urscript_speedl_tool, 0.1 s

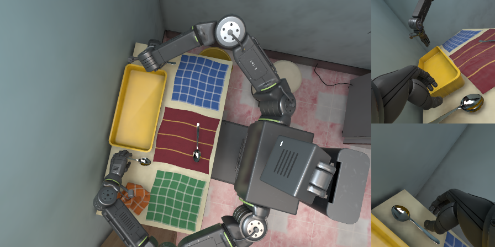R -147 895 388, -9 100 1, 12 0 99, 22, tips 12 22 104, 18 57 105, 3 56 105, -10 57 102, -23 59 92. L -244 890 -85, 11 98 16, -7 17 -98, 23, tips 13 -22 105, 18 -57 106, 3 -57 105, -10 -57 103, -23 -59 91. Base. Camera 995, 0 100 8, 100 0 0

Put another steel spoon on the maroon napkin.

speedl(in_tool([-0.001, 0.002, 0.111, -0.01, 0.02, 0.03]), a=5) # right
rq_move(185) # right
set_thumb([0.000, 0.000, 0.000]) # right
set_index([0.000, 0.000, 0.000]) # right
set_middle([0.000, 0.000, 0.000]) # right
set_ring([0.000, 0.000, 0.000]) # right
set_little([0.000, 0.000, 0.000]) # right
speedl(in_tool([-0.024, 0.031, 0.123, 0.02, 0.00, 0.13]), a=5) # left
rq_move(184) # left
set_thumb([0.000, 0.000, 0.000]) # left
set_index([0.000, 0.000, 0.000]) # left
set_middle([0.000, 0.000, 0.000]) # left
set_ring([0.000, 0.000, 0.000]) # left
set_little([0.000, 0.000, 0.000]) # left
set_base([0.000, 0.000, 0.00])
